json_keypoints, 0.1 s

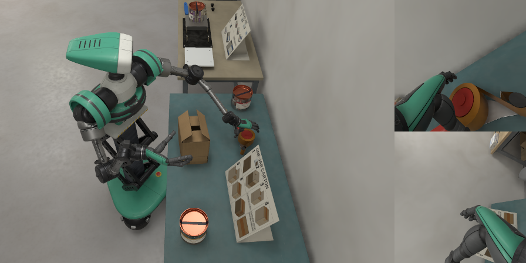R 533 -186 1344, 42 87 24, 90 -37 -25, 96, tips 15 -12 123, 21 106 124, 5 107 126, -13 107 122, -28 104 102. L 606 446 821, 14 12 -98, -70 -69 -19, 96, tips 15 28 113, 21 -123 113, 4 -123 114, -13 -124 110, -29 -119 90. Base. Camera 908 -715 2209, -32 55 -77, 84 54 4
{"right": {"points": [482.1, -290.7, 1314.7, 480.9, -164.6, 1358.1, 584.9, -207.0, 1329.1], "thumb": [15.0, -12.0, 123.1], "index": [21.4, 106.1, 124.1], "middle": [4.5, 106.9, 125.6], "ring": [-12.8, 106.6, 121.7], "little": [-28.1, 104.1, 102.4]}, "left": {"points": [589.4, 431.3, 938.8, 565.6, 406.4, 810.1, 646.9, 486.3, 831.8], "thumb": [14.9, 28.5, 113.4], "index": [21.3, -122.5, 113.3], "middle": [3.7, -123.3, 114.4], "ring": [-12.7, -123.8, 110.4], "little": [-29.3, -119.3, 90.1]}, "base": [0.0, 0.0, 0.000]}

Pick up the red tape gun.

{"right": {"points": [481.8, -290.6, 1315.0, 480.5, -164.5, 1358.3, 584.5, -206.9, 1329.4], "thumb": [15.5, -12.9, 123.1], "index": [21.2, 107.0, 124.0], "middle": [4.3, 106.3, 125.2], "little": [-28.1, 104.3, 102.3]}, "left": {"points": [589.1, 430.5, 920.4, 565.6, 405.3, 791.7, 646.2, 485.8, 813.4], "thumb": [14.9, 29.5, 112.4], "index": [20.3, -122.5, 113.3], "middle": [4.7, -123.3, 114.4], "ring": [-12.8, -123.8, 110.4], "little": [-29.4, -119.4, 90.0]}, "base": [0.1, 0.1, -0.001]}
